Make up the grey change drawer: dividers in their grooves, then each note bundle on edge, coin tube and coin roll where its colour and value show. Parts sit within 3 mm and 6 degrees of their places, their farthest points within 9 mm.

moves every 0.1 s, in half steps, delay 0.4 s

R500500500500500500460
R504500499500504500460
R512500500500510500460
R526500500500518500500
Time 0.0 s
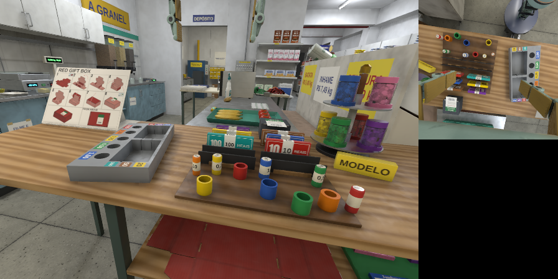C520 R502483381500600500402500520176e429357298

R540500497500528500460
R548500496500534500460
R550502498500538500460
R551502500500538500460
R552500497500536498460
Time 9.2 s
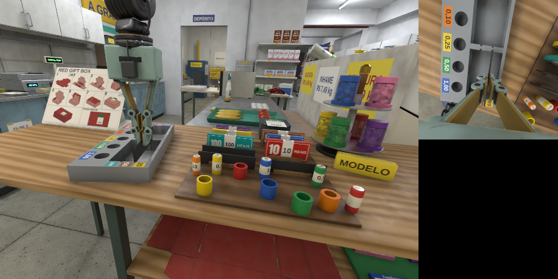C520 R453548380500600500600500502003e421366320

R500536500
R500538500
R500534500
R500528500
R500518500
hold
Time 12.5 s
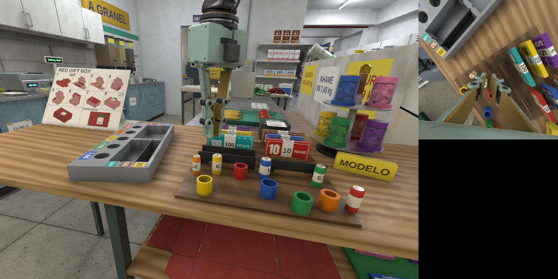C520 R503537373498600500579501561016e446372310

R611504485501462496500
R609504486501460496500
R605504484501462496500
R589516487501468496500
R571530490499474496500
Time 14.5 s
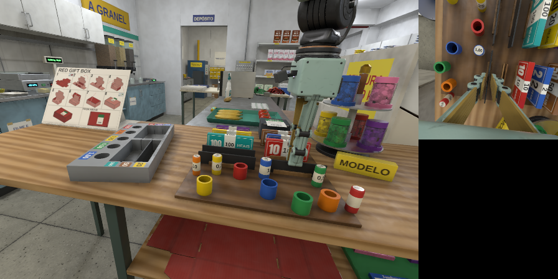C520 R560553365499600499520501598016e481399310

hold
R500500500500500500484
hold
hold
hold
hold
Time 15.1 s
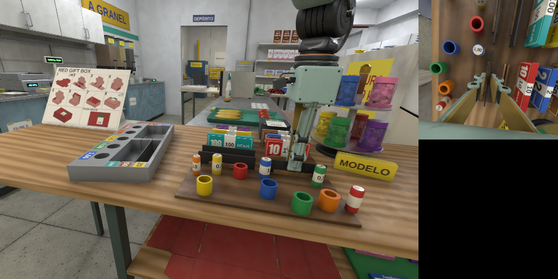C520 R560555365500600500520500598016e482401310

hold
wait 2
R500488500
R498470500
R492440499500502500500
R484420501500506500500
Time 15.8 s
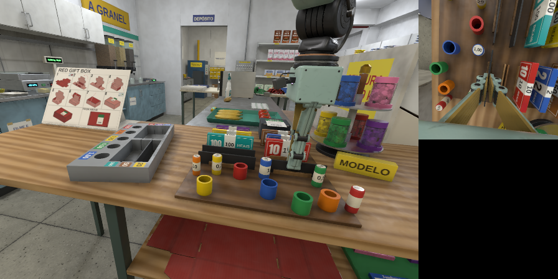C520 R560555365500600500520500598003e482401310

R460414505500514500500
R435422509500522500500
R411446511498530502500
R397468513498534502500
R391490514499536504500
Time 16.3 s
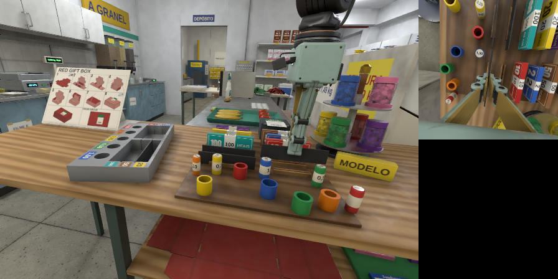C520 R557542365501600500523499597003e478394308

R387496513499536504500
R389500513499536504500
R387500515499538504500
R387500515501538504500
R387502513501538504500
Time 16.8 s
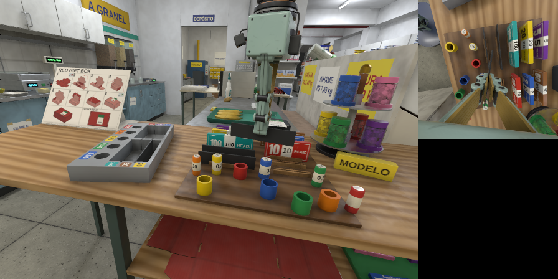C520 R532532369502600500550499587003e460379306

R389500513501536504500
R389500515499536504500
R387500515499538504500
R387502515499538504500
R389500513501538504500
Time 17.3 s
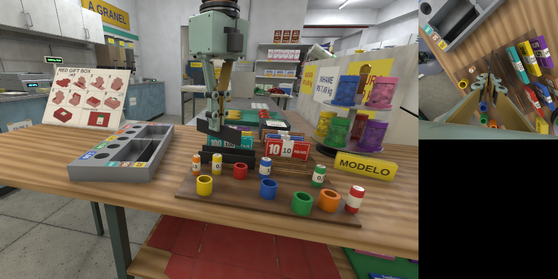C520 R503532372502600501576498565003e444369308

R389502515501536504500
R389500515501536504500
R389504515501536504500
R399512513501534506500
R413522513501530506500
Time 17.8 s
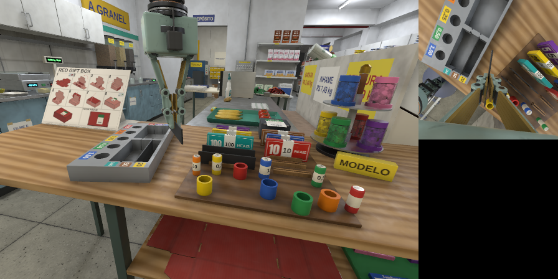C520 R474532376502600500594498535003e427362309

R437542511501522506500
R458554505499514504500
R480550503
R492536501500502502500
R498518500
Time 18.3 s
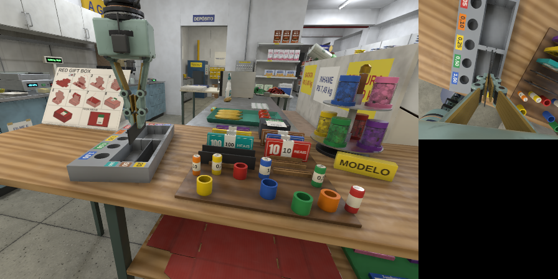C520 R448535380502600500600498506003e414359312

hold
hold
hold
R502504502
R502508502
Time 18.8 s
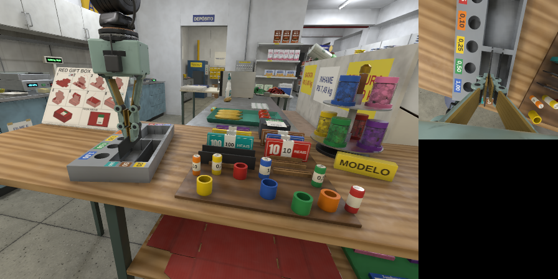C520 R444545380500600500600500502003e414363319

R500512500
R500512500
R500510500
R500508500
R500506500
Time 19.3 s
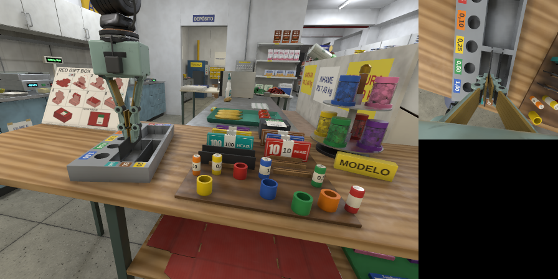C520 R444546380500600500600500502003e415364320

hold
hold
hold
R500512500
R500526500
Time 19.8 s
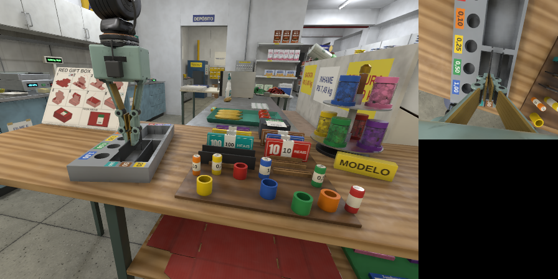C520 R444548380500600500600500502003e415365321

R500536500
R500538500
R500534500
R500528500
R500518500
hold
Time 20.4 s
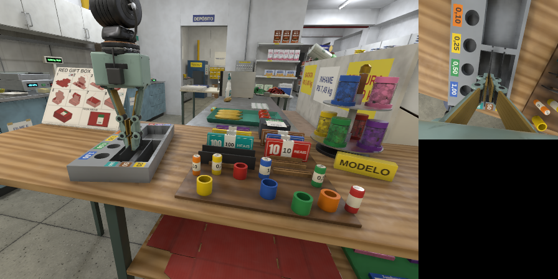C520 R444552380500600499600500502003e417367324

hold
R500506500500500500510
hold
hold
hold
hold
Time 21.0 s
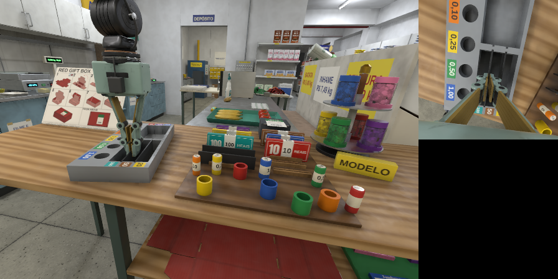C520 R444556380500600500600500502003e418370327

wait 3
R500486500
R500470500
R502446500
R508432501500496500500
R523436502500488500500
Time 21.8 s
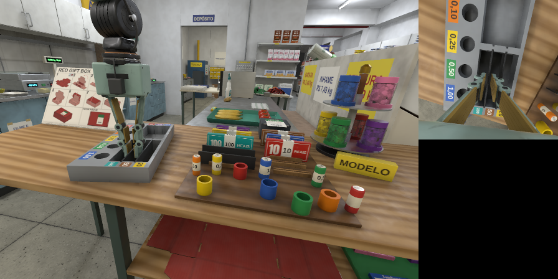C520 R444557380500600500600500502016e418370327

R541454505500478500500
R560478506498470502500
R568492507498464500500
R572500508500462500500
R572502508500462498500
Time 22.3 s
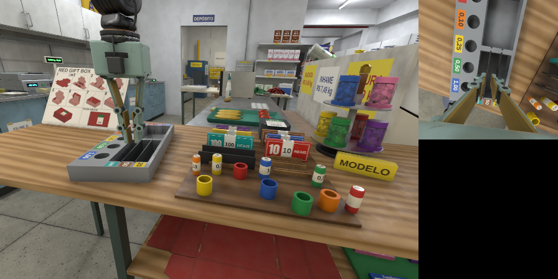C520 R446544380501600500600499505016e415363318

R574500506500460498500
R572500508500462498500
R572500506502462498500
R572502508502462498500
R570500506502462498500
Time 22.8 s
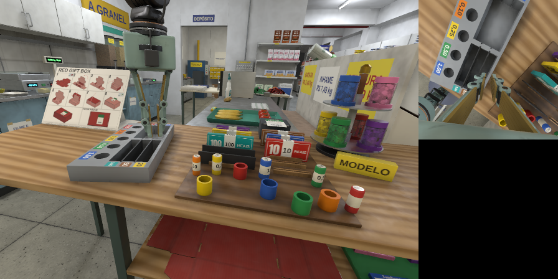C520 R463541382499600500593501536016e424366317

R572500508500462498500
R572502508499462496500
R572502508501462496500
R572500506502462498500
R572500506502462498500
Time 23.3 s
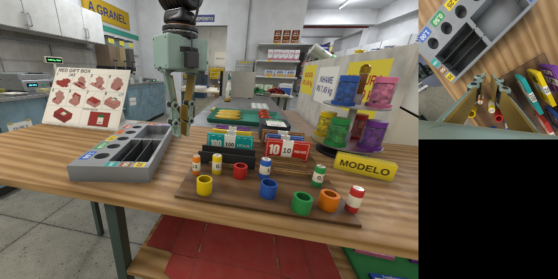C520 R482541384499600500575501566016e435371318

R572500508502462498500
R568500507502464498500
R564502505502468498500
R554502505499472496500
R535502504501482496500
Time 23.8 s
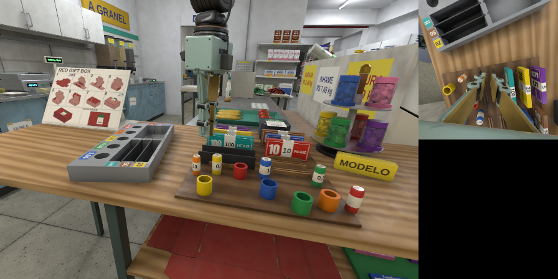C520 R501541386499600500547501588016e446377319

R519504503502490498500
R506502499
hold
hold
R500498500500500498500
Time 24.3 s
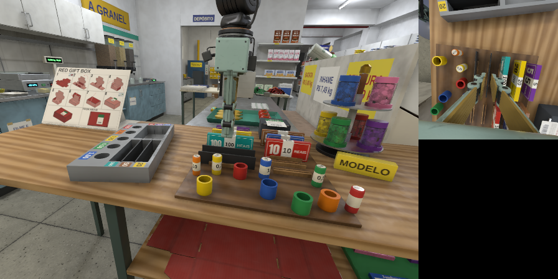C520 R516541387499600500521500598016e454383320

hold
hold
R500510500
R500520500
R500538500
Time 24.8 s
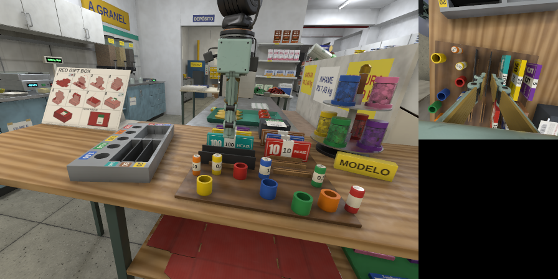C520 R517541387500600500520500598016e454383320

R500548500
R500552500
R500544500
R500530500
R500518500
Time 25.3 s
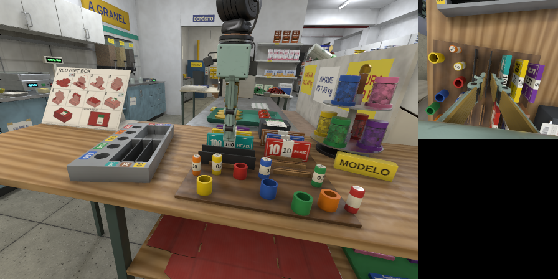C520 R517545387500600500520500598016e455385321

hold
hold
R500500500
hold
R500500500500500500484
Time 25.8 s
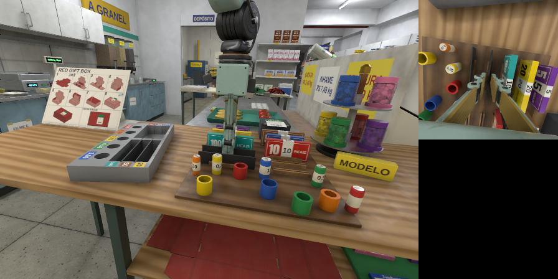C520 R517555387500600500520500598016e458390324

R500500500
hold
hold
hold
hold
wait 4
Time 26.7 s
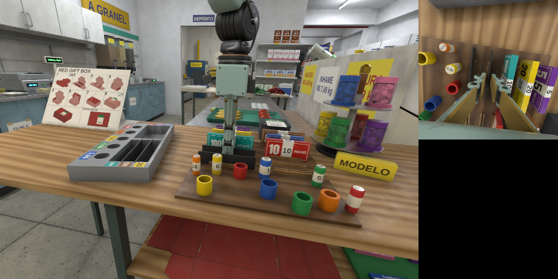C520 R517555387500600500520500598011e458390324

R500488500
R498470500
R494442503500504500500
R485424509500510500500
R468420518498520500500
R452432528498528502500
R441460536498534502500
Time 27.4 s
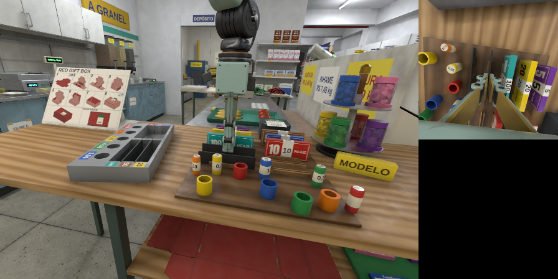C520 R517553387500600500520500598003e457388323

R435482537498538502500
R433496538500538502500
R435498537500538502500
R437500537502538502500
R435500537500538502500
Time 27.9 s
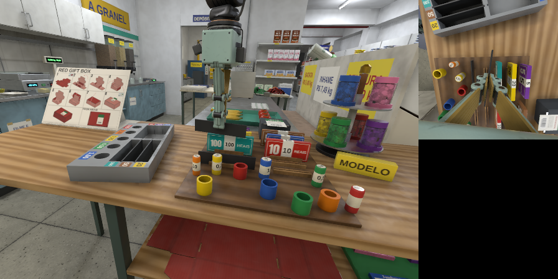C520 R508535392501600500539500592003e447379321

R435500537500538502500
R435500537500538502500
R435502537502538502500
R435500537502538502500
R435500537500538502500
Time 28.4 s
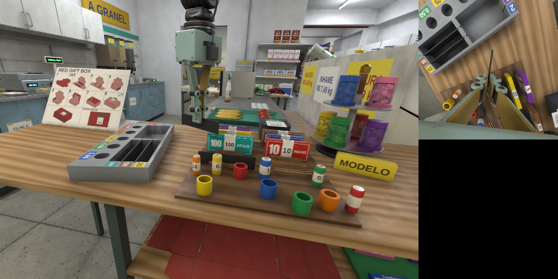C520 R491535402501600500569500573003e437378326

R435500537500538502500
R435500537500538502500
R435500537502538502500
R437504537502538502500
R439510535502536502500
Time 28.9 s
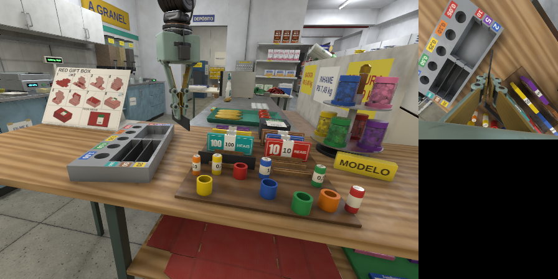C520 R474535412501600500590500545003e428377331

R452526526500528502500
R465540520500520502500
R482542511
R492534503502504502500
R498516500
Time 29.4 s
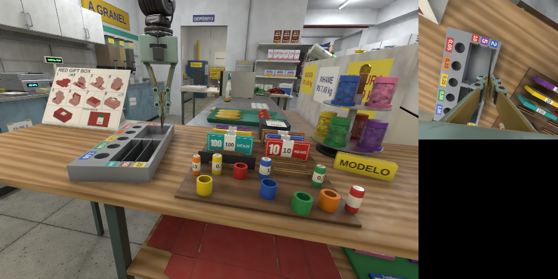C520 R457536422501600500599499511003e419378337

hold
hold
hold
R500504500
R502508500
